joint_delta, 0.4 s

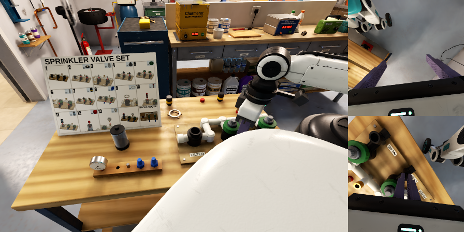R joints 89 128 -88 138 91 -90 8, 173 -463 83, 1 0 -100, -4 100 0, 8. L joints 2 123 19 95 126 -105 15, 345 440 338, 0 0 -100, 0 100 0, 128. Torso joints 372. Base. Head -50 42. Camera 124 -64 488, 48 -57 -67, -77 -64 0

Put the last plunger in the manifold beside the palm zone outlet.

R500500507500505495500517 B500500500 E501500
